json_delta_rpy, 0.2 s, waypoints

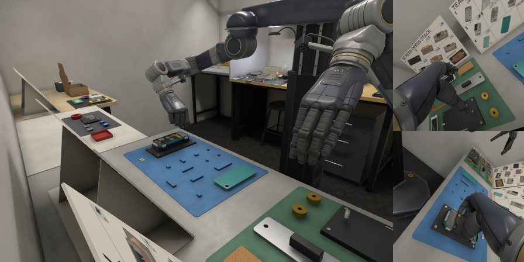R 375 -252 63, 0 0 -100, 0 100 0, 1, tips 18 35 106, 18 59 108, 7 43 73, -10 40 65, -22 39 59. L 430 268 193, 0 0 -100, -100 0 0, 96, tips 15 12 123, 21 -106 124, 4 -106 125, -13 -107 122, -28 -104 102. Base. Camera 836 436 386, -57 -73 -38, -77 63 -5

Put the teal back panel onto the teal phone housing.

{"right": {"position": {"x": -0.4, "y": 0.0, "z": 1.7}, "rotation": {"roll": 0.1, "pitch": 0.1, "yaw": 0.0}, "thumb": {"thumb_x": 0.0, "thumb_y": -0.3, "thumb_z": -0.6}, "index": {"index_x": 0.1, "index_y": -0.1, "index_z": 0.0}, "middle": {"middle_x": 0.0, "middle_y": 0.2, "middle_z": 0.5}, "ring": {"ring_x": 0.0, "ring_y": 0.0, "ring_z": 1.3}, "little": {"little_x": 0.2, "little_y": 0.1, "little_z": 0.3}}, "left": {"position": {"x": -0.1, "y": -0.2, "z": -0.1}, "rotation": {"roll": 0.0, "pitch": -0.1, "yaw": 0.0}}, "base": {"forward": -0.2, "left": 0.0, "turn_left": 0.0}}
